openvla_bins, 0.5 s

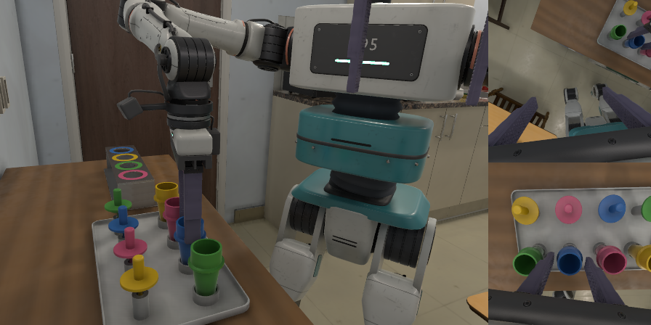R -89 102 568, -5 95 32, -27 -32 91, 60. L 209 -94 440, -5 95 32, -85 -20 48, 128. Base. Camera 367, 5 -95 -32

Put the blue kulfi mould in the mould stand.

128 129 128 127 127 129 82 128 128 128 128 128 128 255 128 128 128
